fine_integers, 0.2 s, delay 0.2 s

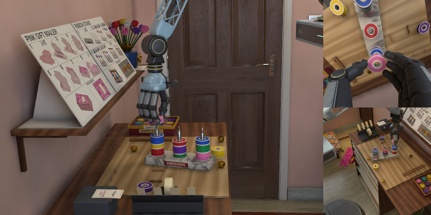R 762 -15 205, 2 2 -100, 63 78 3, 49, tips 0 -37 176, 30 28 177, 0 35 178, -30 28 177. Camera 799 1703 680, -3 -97 -25, -100 5 -4
76167,-1484,20475,10470,29494,436,4933,0,-3741,17575,3034,2791,17724,0,3522,17847,-3034,2765,17722

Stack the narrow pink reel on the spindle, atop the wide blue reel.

76233,-1629,18711,10424,29372,829,3443,0,-3390,17480,3034,2800,17713,0,2815,17647,-3034,2767,17704
